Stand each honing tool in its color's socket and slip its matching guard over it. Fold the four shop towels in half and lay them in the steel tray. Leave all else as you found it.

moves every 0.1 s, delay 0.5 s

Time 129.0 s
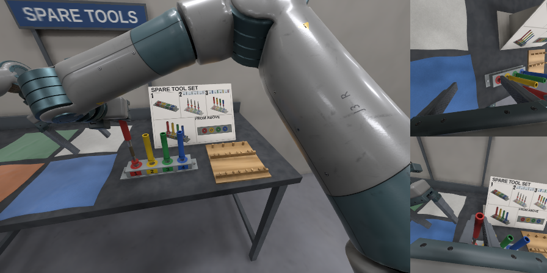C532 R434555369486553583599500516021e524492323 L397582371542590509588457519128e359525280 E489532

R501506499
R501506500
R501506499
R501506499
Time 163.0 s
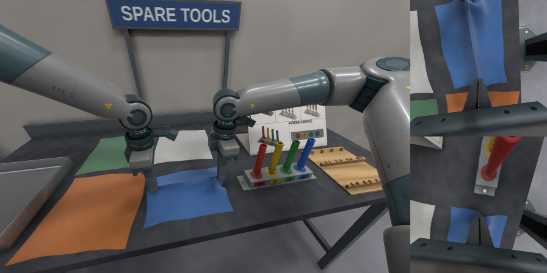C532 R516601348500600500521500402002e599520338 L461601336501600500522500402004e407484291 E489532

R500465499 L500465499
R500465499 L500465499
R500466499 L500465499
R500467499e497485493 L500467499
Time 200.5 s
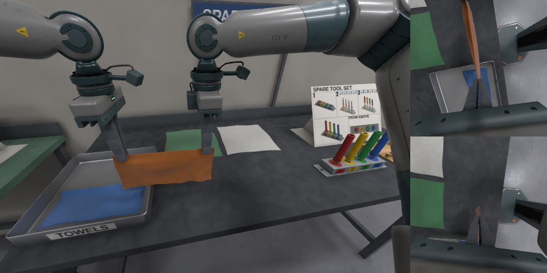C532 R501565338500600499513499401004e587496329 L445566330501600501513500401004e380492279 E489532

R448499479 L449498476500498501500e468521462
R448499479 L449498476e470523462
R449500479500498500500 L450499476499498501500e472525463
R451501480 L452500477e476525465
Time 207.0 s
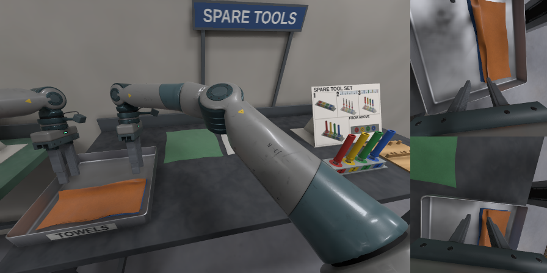C532 R440600357506595471518470406047e513533338 L385600346506595471518470406047e363524283 E489532

L503489501
R502495500
hold
hold
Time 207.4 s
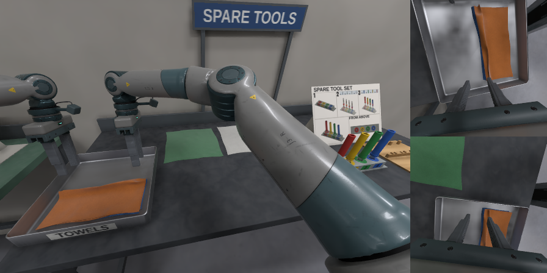C532 R442590360503599486518485403051e519521338 L387591349503599486518486403051e361518277 E489532

hold
hold
hold
R502500499 L502499499
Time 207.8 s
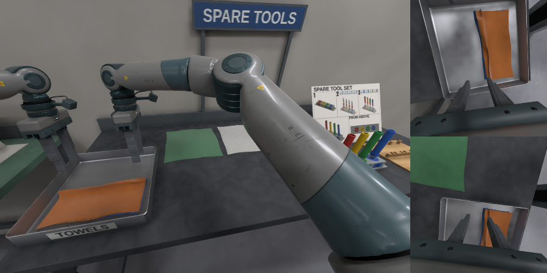C532 R442588360503599489518489402051e521518337 L387588350503599489518489402051e360517275 E489532

R503500499 L503499499
hold
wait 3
B503500500
B512501500
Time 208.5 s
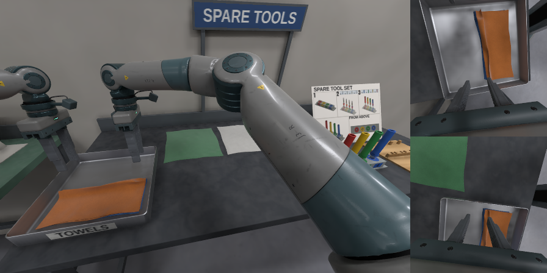C532 R442588360503599489518489402051e521518337 L387588349503599489518489402051e360517275 E489532

L501499501 B524502500
B534503500
B536503500
B529502500
B516501500
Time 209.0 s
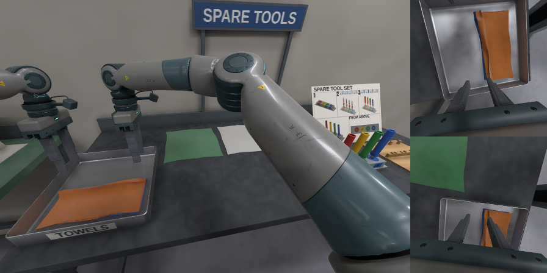C532 R443588360503599489518489402051e521518337 L388588349503599489518489402051e360517276 E489532

R503494494501500501500
R503495494
R502498498
hold
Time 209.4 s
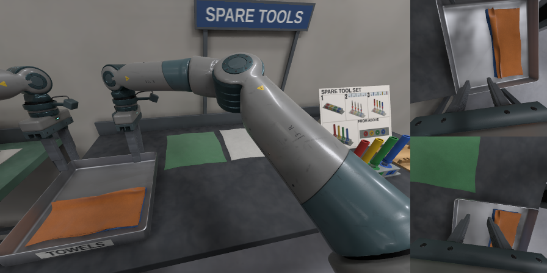C532 R442589360503599489518488402051e521518337 L388589350503599489518489402051e361517276 E489531

hold
hold
hold
hold
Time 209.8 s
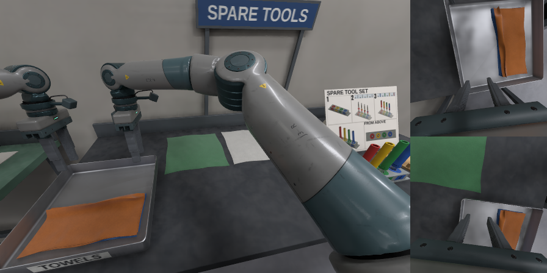C532 R443587360502599489518489402051e522517337 L388587349502599490518489402051e360516275 E489532

hold
hold
R502499500 L502499500
R505499501 L505499502
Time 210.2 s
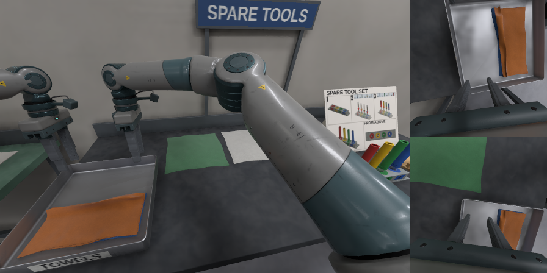C532 R443588360502599489518489402051e522518337 L388588350503599489518489402051e360517275 E489532

R509499504501500500503 L510498504501500500503
R517499509 L519499510
R526499514 L529499516
R536500520501500501500 L539500524501500501500
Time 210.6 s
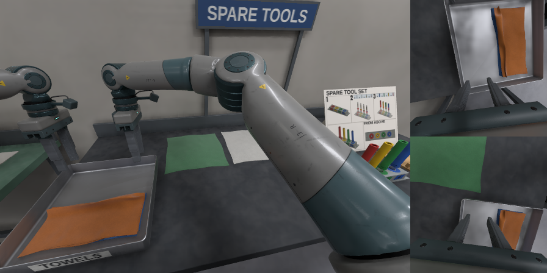C532 R443588360502599489518489402051e522518337 L388588350503599489518489402051e360517275 E489532

R544500526502500501500 L548500529502500501500
R549500529 L554499533503500501500
R552500530502500500503 L556499534503500500500
R552500531502500500500 L556499534503500500503
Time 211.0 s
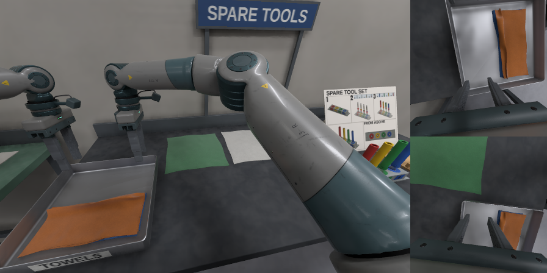C532 R445588361502599490518489402054e524517338 L390588351503599490518490402054e362516277 E489532

R553500531502500500500e539501507 L557500534503500500500e544498538
R553500532502500500500e538501505 L557499534503500500500
R554500532503500500500 L557500534503500501500
R554500532 L557499535503501500500
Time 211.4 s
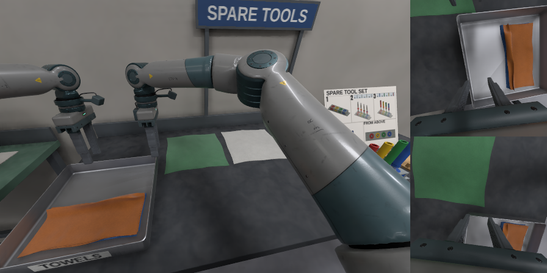C532 R457588369501600491518491402054e535517342 L404588360502600491519491402054e370515287 E489532

R554500532503500500503 L557500535503501500503
R554500532 L556501534503500500500
R553501531502501500500 L554503532503500500500
R550502530502501500500 L549506529503500501500
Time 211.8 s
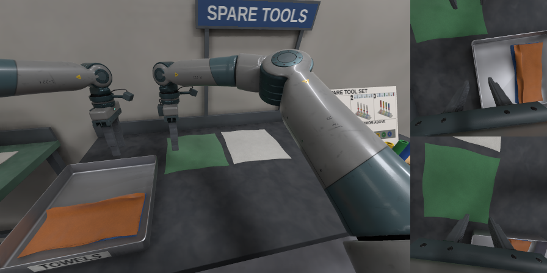C532 R477589381501600494518494402057e553517344 L424588373501600494519494402057e388514302 E489532

R547505527502500500500 L543512525
R541510524502500500500e521510501 L535518521502500500500
R536515521502500500500 L528524516502500500500
R528521516 L520527512
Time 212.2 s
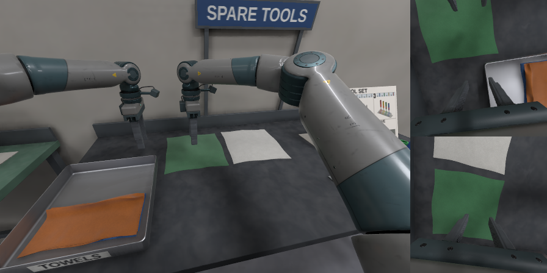C532 R492589391501600496519496402060e562518345 L440589384501600496518496402060e400515310 E489532

R521525512 L514529507
R515527508 L508528504
R510527505 L505526502
R506525503 L502521500
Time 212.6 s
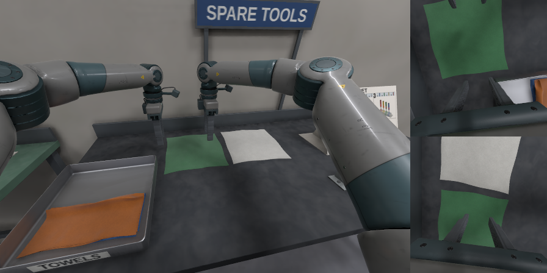C532 R507591401500600498518498402060e572521345 L455592393500600498518498402060e416520318 E489532

R504523501 L501517499
R502519500 L500512499
R501514499 L499507499
R500510499 L499503499
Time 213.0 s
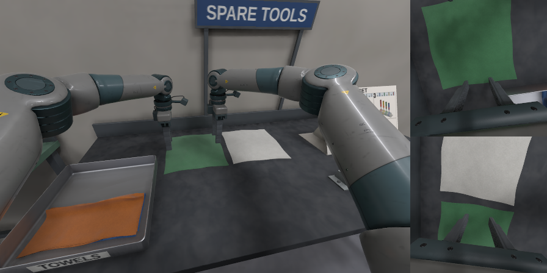C532 R516599406500600499518499402060e576525346 L461602396500600499518499402060e421526321 E489532

R499506499
R499503499
hold
hold
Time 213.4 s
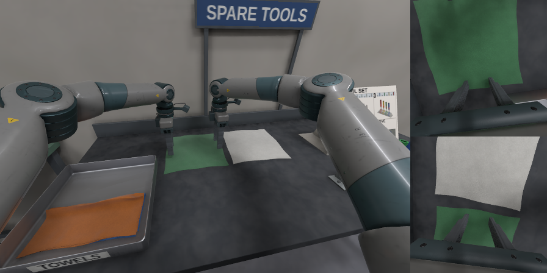C532 R518607407500600499518499402060e578529347 L462608397500600499518499402060e421529322 E489532

hold
hold
hold
R499498498 L499499498
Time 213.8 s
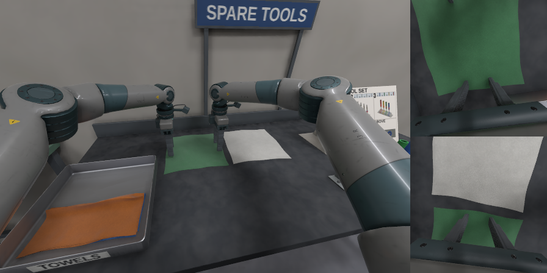C532 R518610407500600499518499402060e578531348 L462609397500600500518500402060e421530323 E489532

L498499498
hold
hold
R499499499
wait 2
L500500499
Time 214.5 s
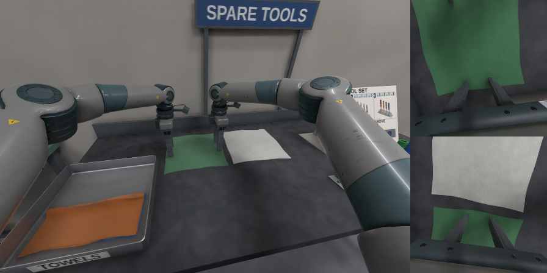C532 R517610407500600499518499402060e578531348 L462609397500600500518500402060e421530323 E489532

R500500499 L500501499
R500501499 L500502498
R500502499 L499502498
R500503498 L499503498
R500503498 L499503499
hold
R499502499 L500502499
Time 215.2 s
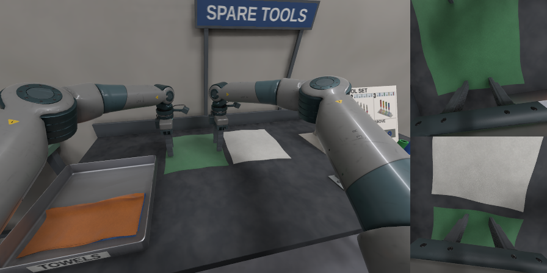C532 R517610407500600499518499402060e578531348 L462609397500600500518500402060e421530323 E489532

L500502499
R499501499
hold
L500502499
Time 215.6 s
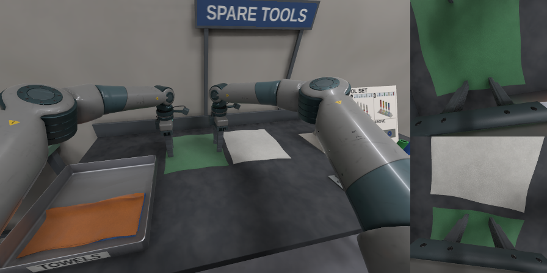C532 R517611407500600499518499402060e578531348 L461611397500600500518500402060e420530323 E489532

R500502499500500500495 L500502499500500499495
hold
L500502498
R500501498
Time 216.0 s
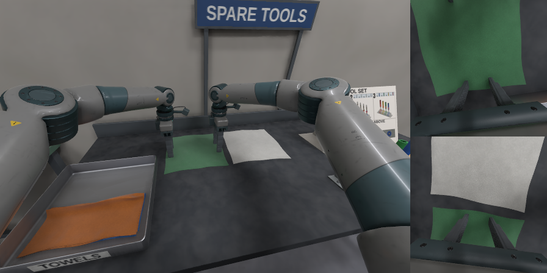C532 R517611407500600500518500402060e578532348 L461611397500600500518500402060e421531323 E489532

R500501498499500500495 L500502498499500500495
hold
hold
R500502498 L500501498
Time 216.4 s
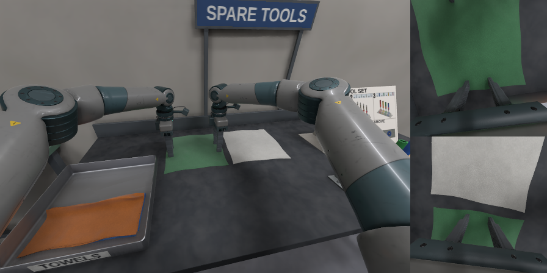C532 R517611407500600500518500402055e578532348 L461611397500600500518500402055e420531323 E489532

R500502498500500500494 L500501498500500500494
hold
L500502498
R500501498
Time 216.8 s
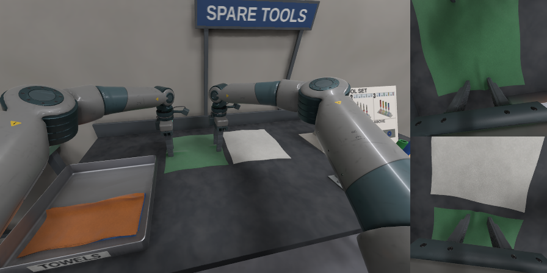C532 R517611407500600500518500402051e578532348 L461611397500600500518500402050e421531323 E489532

R500501498499500500495 L500502498499500499495
hold
R499502499
L500501498500500500500
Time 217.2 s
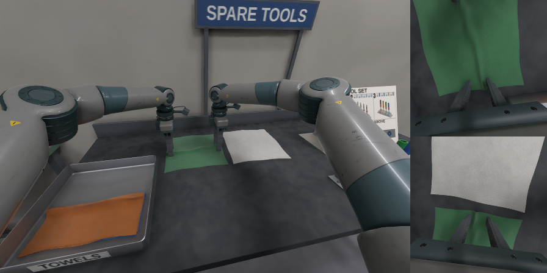C532 R517611407500600500518500402045e578532348 L462611397500600500518500402045e421531323 E489532

R499502499500500500494 L500502498500500500495
hold
R500501498 L499502498500500500497
hold
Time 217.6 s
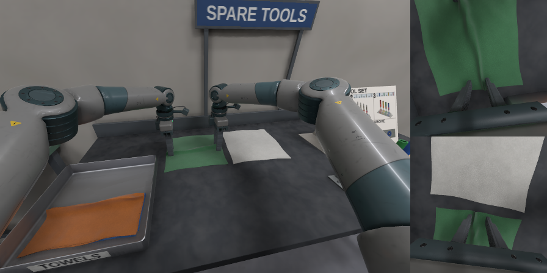C532 R517611407500600500518500402040e578532348 L462611397501600500518500402040e421531323 E489532

R500502498499500500495 L499501498499500500497
hold
L500502498499500500497
hold
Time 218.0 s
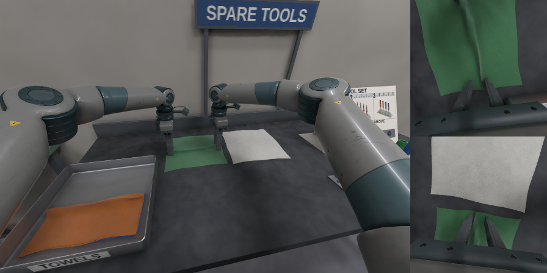C532 R517611407500600500518500402035e578532348 L461611397500600500518500402033e420531323 E489532

R500501498500500500495 L500502498500500500497
hold
hold
R500502499500500500497
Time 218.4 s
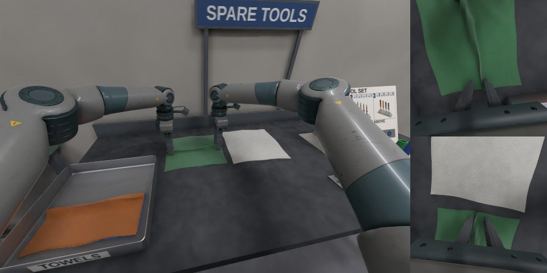C532 R517611407500600500518500402030e578532348 L461611397500600500518500402028e421531323 E489532

hold
hold
R499502499499500500497 L499502498500500499494
hold
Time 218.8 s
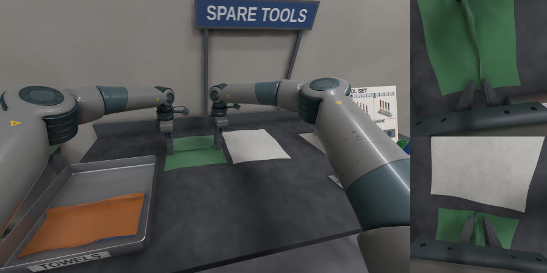C532 R517611407500600500518500402026e578532348 L462611397500600500518500402026e421531323 E489532

hold
R500501498500500500497 L500502498499500500500
R500502498
hold
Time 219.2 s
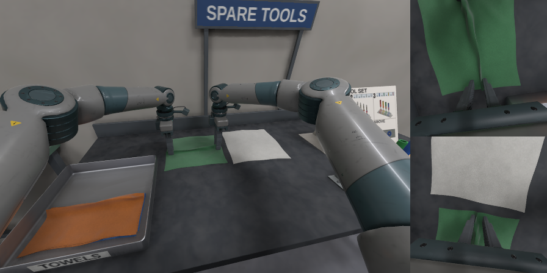C532 R517611407500600500518500402021e578532348 L462611397500600500518500402026e421531323 E489532

R500502498500500500497 L500502498500500500494
R500502498499500500497
L499502497
hold
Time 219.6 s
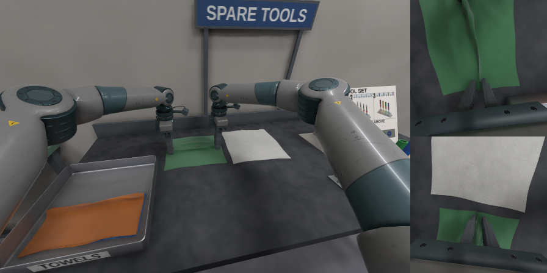C532 R517611407500600500518500402018e578532348 L461611397501600500518500402020e420531323 E489532

R500502498500500500494 L499502497499501500494
hold
R500502498500500500497
hold
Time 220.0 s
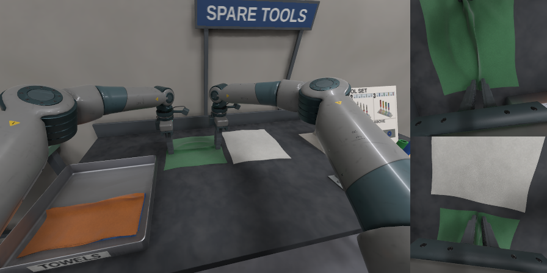C532 R517611407500600500518500402016e578532348 L462611397501600501519500402016e420531323 E489532

R500502498499500500495 L500503498499500501495
L500503498499500501495
L500502498
hold
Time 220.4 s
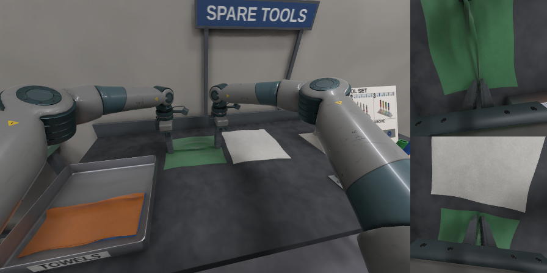C532 R517611407500600500518500402007e578532348 L461611397501600500518500402010e420531323 E489532

hold
hold
hold
hold
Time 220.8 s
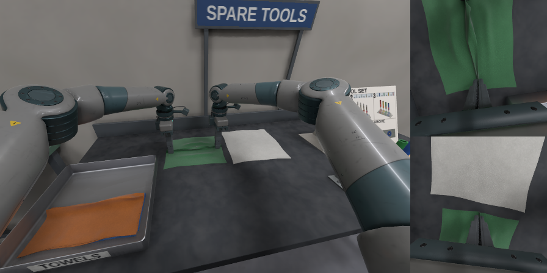C532 R517611407500600500518500402003e578532348 L461611397500600500518500402004e420531323 E489532

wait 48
R500501498 L500501498
R500500498 L500500498
R500498498 L500499498
R500497498 L500497498
R500494498 L500494498
R500490499 L499490498
R500484499 L499485498
R499479499 L499481498
R499475499 L499475499
R499471499 L499471499
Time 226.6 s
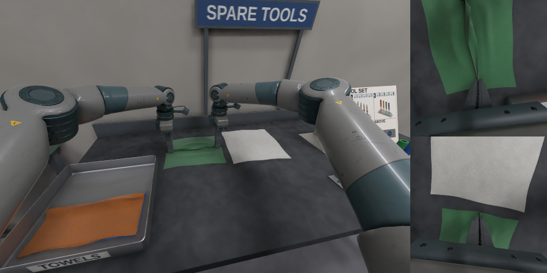C532 R517611407500600499518499402003e578532348 L462611397500600499518499402004e421531323 E489532

R500469498 L499468499
R500467499 L499468498
R500466499 L499467498
R500467499 L500466498
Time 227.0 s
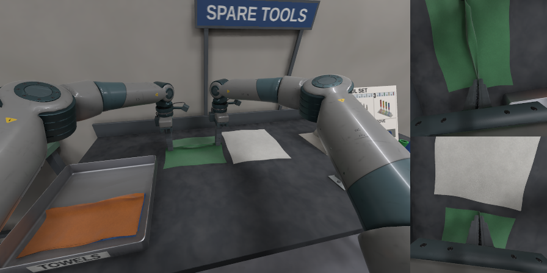C532 R517606407499600499518499402003e578530347 L462606397500600499518499402004e421529322 E489532

R500466498 L500467498
R500467498500500499500 L500467498
R500467496 L500467496
R500467495 L500467495
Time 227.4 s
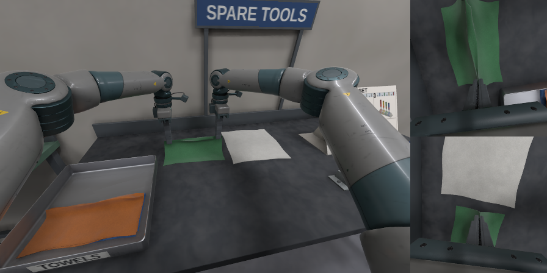C532 R517596407499600499518499402003e578526346 L461596397500600500518500402004e422524321 E489532

R501467493e494484494 L500467492
R502468490 L501468490
R502468489 L501469489
R502470488 L501470488
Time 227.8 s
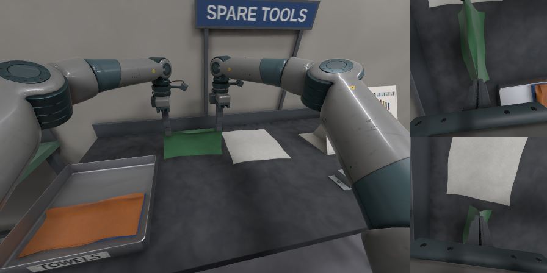C532 R517585407500600499518499402003e576521345 L462585397500600500518500402004e424520320 E489532

R502473489 L501474489
R501478491 L501477490
R501483493 L500483492
R500488495 L500488494
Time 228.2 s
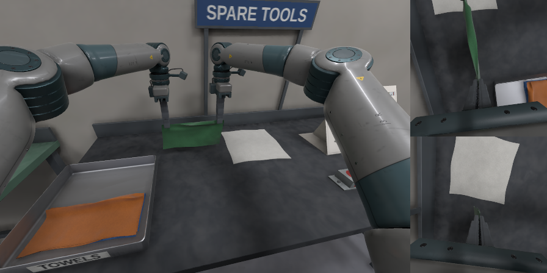C532 R518575405500600499518499402003e575515343 L462575395500600500518500402004e425515318 E489532

R500493496
hold
L499498498
hold
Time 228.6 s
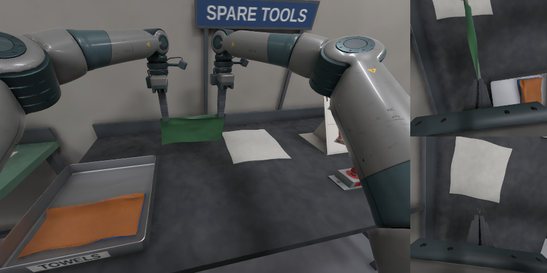C532 R518566402500600499518499402003e576511341 L463566392500600500518500402004e425510316 E489532

hold
hold
hold
hold
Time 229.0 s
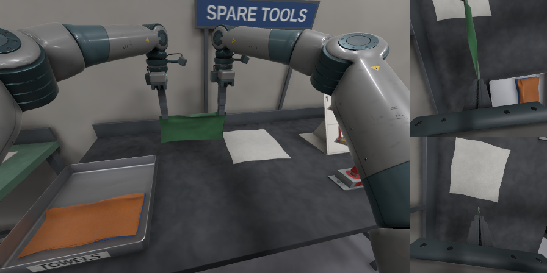C532 R519564401500600499518499402003e576509340 L463564391500600499518499402004e425508315 E489532

hold
hold
hold
hold
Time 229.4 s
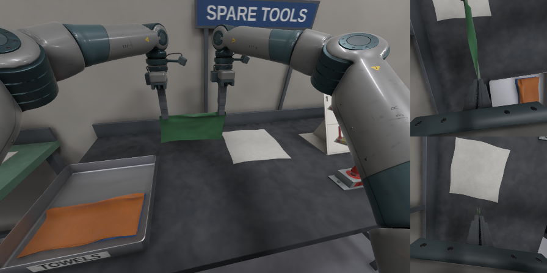C532 R519564401500600499518499402003e576509340 L463564391500600499518499402004e425508315 E489532

R496499497 L496499497
R492499496 L491499495
R483498492 L482499492
R474498489 L474499489
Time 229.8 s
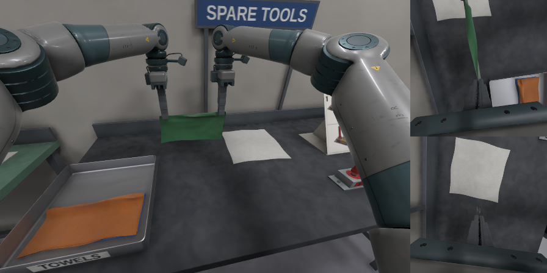C532 R519564401500600499518499402003e576509340 L463564391500600499518499402004e425508315 E489532

R464498485 L464499485
R457498483 L456499482
R452499481 L451499481
R449499480e463497500 L449499480
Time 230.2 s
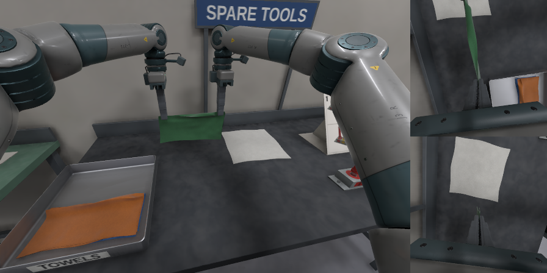C532 R517564401500600499518499402003e576509340 L461564390500600499518499402004e424508315 E489532

R448499480e461497499 L448499479
R448498480e459498498 L448499479
R448498480e458501498 L448499479
R448499479e457501496 L448499479500499500500
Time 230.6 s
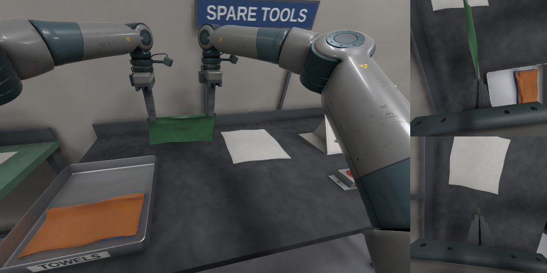C532 R506564396500600499518499402003e570508340 L450564386500600500518500402004e413506311 E489532

R449499479 L448499479
R449499480 L449499479e467502477
R449498480 L449499479
R449499480500499500500 L449498479
